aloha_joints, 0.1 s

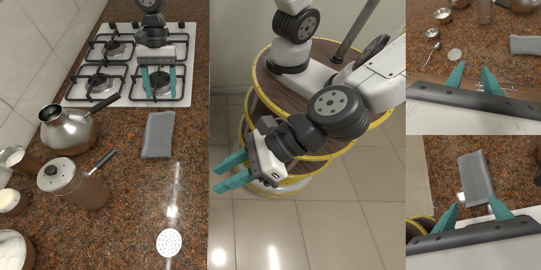R joints 19 20 -6 104 29 45 -89, 610 -288 398, 33 33 -88, 71 -70 0, 70. L joints 12 21 19 114 -129 -8 80, 694 54 436, 63 -37 -68, -69 -68 -26, 40. Camera 830 151 881, -36 -40 -84, -72 69 -2
[0.218, 0.367, 0.333, 1.988, -2.258, -0.145, 1.400, 0.36, 0.324, 0.352, -0.107, 1.821, 0.497, 0.791, -1.559, 0.63]

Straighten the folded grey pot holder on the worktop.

[0.218, 0.367, 0.334, 1.988, -2.257, -0.143, 1.400, 0.36, 0.361, 0.318, -0.112, 1.854, 0.501, 0.812, -1.600, 0.63]
